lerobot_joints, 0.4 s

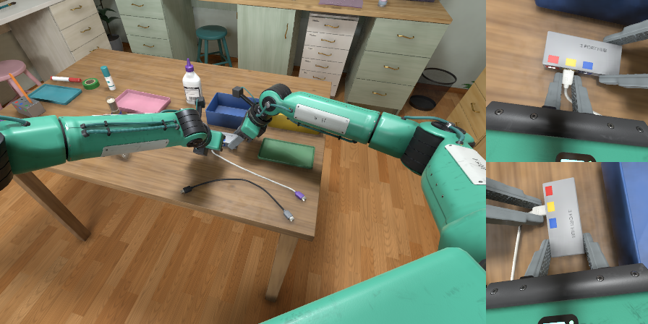R joints 63 44 -72 85 -97 55 -21, 711 -197 20, 31 47 -82, 83 -56 -1, 47. L joints 89 4 -113 75 65 -42 -126, 708 -123 17, 47 -33 -82, -56 -83 1, 15. Torso joints 566. Camera 131 -27 575, 64 -22 -74, -32 -95 0
{"right_j1.pos": 63.3, "right_j2.pos": 43.6, "right_j3.pos": -71.6, "right_j4.pos": 85.4, "right_j5.pos": -96.9, "right_j6.pos": 55.0, "right_j7.pos": -21.2, "right_grip.pos": 43, "left_j1.pos": 88.8, "left_j2.pos": 4.4, "left_j3.pos": -112.7, "left_j4.pos": 75.1, "left_j5.pos": 64.9, "left_j6.pos": -41.7, "left_j7.pos": -126.0, "left_grip.pos": 14, "t1.pos": 565.8}

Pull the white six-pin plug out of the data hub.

{"right_j1.pos": 63.3, "right_j2.pos": 43.7, "right_j3.pos": -71.6, "right_j4.pos": 85.4, "right_j5.pos": -97.0, "right_j6.pos": 54.9, "right_j7.pos": -21.3, "right_grip.pos": 34, "left_j1.pos": 89.1, "left_j2.pos": 5.6, "left_j3.pos": -112.9, "left_j4.pos": 77.9, "left_j5.pos": 63.0, "left_j6.pos": -42.2, "left_j7.pos": -123.8, "left_grip.pos": 0, "t1.pos": 565.8}
